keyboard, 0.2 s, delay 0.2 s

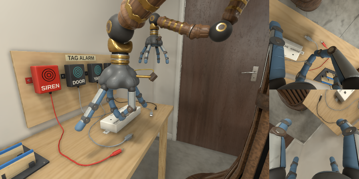R 135 11 972, -3 100 -1, -84 -2 54, 195, tips 0 -110 179, 109 0 179, 0 109 179, -109 0 179. L -57 191 415, -6 100 1, 71 5 -70, 0, tips 0 13 173, 138 0 165, 0 -5 169, -138 0 165. Base. Camera 302, 0 23 97, 100 1 0

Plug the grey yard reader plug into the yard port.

L> d1 f6 s2 e2 l1 z25 index -1 0 1 ring 1 0 1
